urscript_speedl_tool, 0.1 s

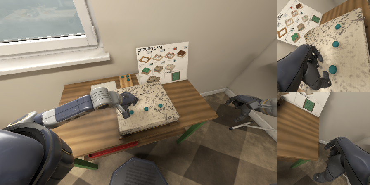R 464 446 254, 0 100 0, 13 0 99, 54, tips 15 0 124, 15 94 125, 6 44 75, -10 41 66, -21 39 59. L -46 505 307, 3 100 4, -68 5 -73, 18, tips 17 -24 107, 17 -70 108, 7 -43 73, -9 -40 63, -22 -40 57. Base. Head 11 50. Camera 611, 0 77 64, 100 0 0

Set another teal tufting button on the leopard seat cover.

speedl(in_tool([0.000, 0.000, 0.000, 0.00, 0.00, 0.00]), a=5) # right
rq_move(111) # right
set_thumb([0.000, 0.000, 0.000]) # right
set_index([0.000, 0.000, 0.000]) # right
set_middle([0.000, 0.000, 0.000]) # right
set_ring([0.000, 0.000, 0.000]) # right
set_little([0.000, 0.000, 0.000]) # right
speedl(in_tool([-0.170, -0.152, 0.002, -0.01, -0.02, -0.25]), a=5) # left
rq_move(208) # left
set_thumb([0.000, 0.000, 0.000]) # left
set_index([0.000, 0.000, 0.000]) # left
set_middle([0.000, 0.000, 0.000]) # left
set_ring([-0.010, 0.001, 0.026]) # left
set_little([0.009, 0.010, 0.016]) # left
set_base([0.000, 0.000, 0.00])
set_head([0.00, 0.00])
